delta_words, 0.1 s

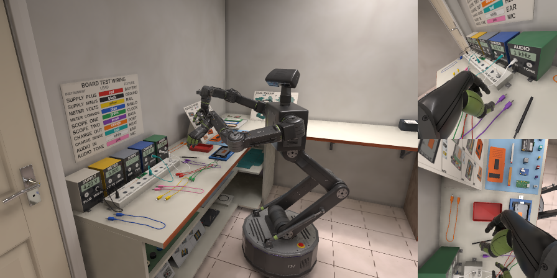R -98 457 1712, -66 68 -32, 53 72 44, 12, tips 15 28 124, 15 66 125, 6 43 74, -10 41 66, -21 39 59. L -121 555 1514, -29 95 10, 68 13 72, 10, tips 15 -29 124, 16 -65 125, 6 -44 75, -10 -41 66, -21 -39 59. Base. Camera 665, -1 32 95, 100 2 0

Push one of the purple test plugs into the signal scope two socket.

R right 0 close 1t500500500i500500500m500500500r500500499l499500500 L down 14 tipaway 5 ccw 10 tipleft 1t500500500i500500500m500500500r500500499l500500500 B500500500
